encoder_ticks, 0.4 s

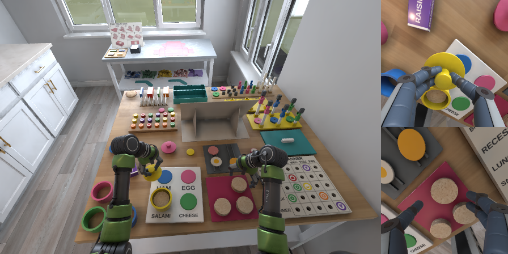R joints 14 6 110 -143 97 -59, 510 -258 944, 0 0 -100, -56 -83 0, 82, tips 0 -50 146, 12 49 147, -12 49 147. L joints -1 13 106 32 -94 131, 557 153 973, -1 2 -100, 51 -86 -2, 13, tips 0 16 144, 12 -13 145, -12 -16 146. Torso joints 683. Base. Camera 115 -4 1691, 70 -3 -71, -5 -100 0
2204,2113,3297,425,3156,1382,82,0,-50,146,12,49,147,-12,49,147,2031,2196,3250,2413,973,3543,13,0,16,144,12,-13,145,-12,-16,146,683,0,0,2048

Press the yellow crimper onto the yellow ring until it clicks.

2204,2113,3296,424,3155,1381,83,0,-50,146,12,49,147,-12,49,147,1948,2068,3425,2375,958,3632,0,0,-1,137,12,-2,140,-12,1,139,683,0,0,2048
